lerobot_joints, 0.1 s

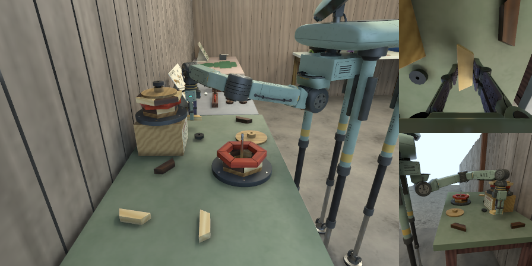R joints -8 104 89 87 76 92 -58, 680 -334 70, 1 -1 -100, -36 -93 0, 29. Torso joints 607. Base. Camera 965 867 531, -23 -88 -42, -96 27 -4
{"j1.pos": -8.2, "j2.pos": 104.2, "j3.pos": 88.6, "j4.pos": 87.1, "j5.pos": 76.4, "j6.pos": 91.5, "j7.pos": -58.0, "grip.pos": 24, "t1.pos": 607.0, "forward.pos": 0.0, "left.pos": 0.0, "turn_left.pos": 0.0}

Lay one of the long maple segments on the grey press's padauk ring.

{"j1.pos": -16.1, "j2.pos": 106.3, "j3.pos": 86.5, "j4.pos": 96.3, "j5.pos": 73.6, "j6.pos": 91.5, "j7.pos": -68.7, "grip.pos": 18, "t1.pos": 607.1, "forward.pos": 0.1, "left.pos": 0.0, "turn_left.pos": 0.0}
